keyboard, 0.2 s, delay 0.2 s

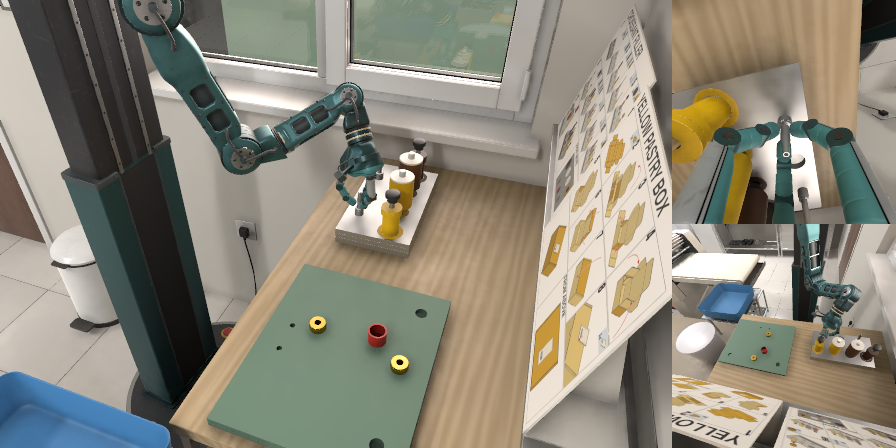R 53 726 1027, -1 100 2, -45 -3 89, 15, tips 0 -15 151, 14 8 151, -13 8 152. Base. Camera 810, 0 61 79, 100 1 0

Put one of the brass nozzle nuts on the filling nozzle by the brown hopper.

> r20 s1 z24 thumb 0 -12 0 index 9 6 0 middle -9 5 0
